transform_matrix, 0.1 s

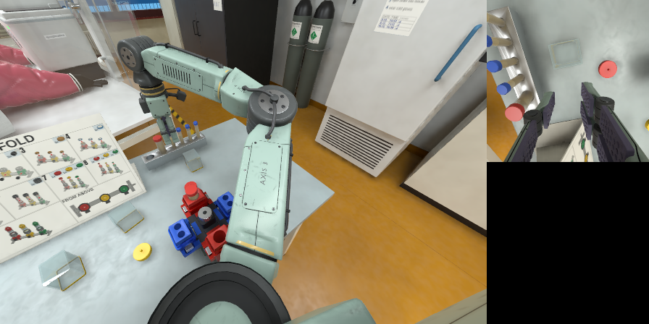R 773 77 183, -1 0 -100, -99 -14 1, 34. Base. Head -17 46. Camera 233 -24 549, 67 -20 -72, -29 -96 0
matrix: 0.144 -0.989 -0.014 0.773 -0.990 -0.144 0.002 0.077 -0.004 0.014 -1.000 0.183; gripper: 0.034
base: 0.000 0.000 0.000
head: -0.298 0.801

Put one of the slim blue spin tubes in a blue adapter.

matrix: 0.101 -0.995 -0.003 0.829 -0.995 -0.101 0.008 0.089 -0.008 0.002 -1.000 0.177
head: -0.297 0.801
